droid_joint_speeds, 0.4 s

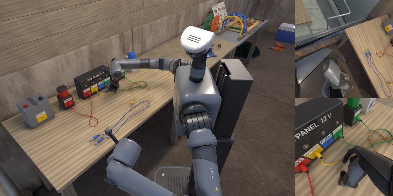R joints 20 67 -16 97 -130 86 -41, 574 -377 59, 53 31 -79, -26 -83 -49, 13, tips 17 26 108, 26 66 109, 6 44 75, -13 40 67. L joints -13 60 35 123 -83 100 -99, 363 265 241, -12 -85 -52, -57 -37 73, 48, tips 17 -2 124, 28 -90 125, 6 -44 75, -13 -40 66. Torso joints 628. Base. Camera 238 755 898, 3 -79 -61, -100 -4 0

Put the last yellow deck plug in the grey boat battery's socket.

[-0.60, 0.49, 0.26, 0.48, 0.22, -0.61, -0.60, 0.87, 0.000, 0.000, 0.000, 0.000, 0.000, 0.000, 0.000, 0.000, 0.000, 0.000, 0.000, 0.000, 0.00, 0.00, 0.00, 0.00, 0.00, 0.00, 0.00, 0.49, 0.000, 0.000, 0.000, 0.000, 0.000, 0.000, 0.000, 0.000, 0.000, 0.000, 0.000, 0.000, -0.001, 0.000, 0.000, 0.000]
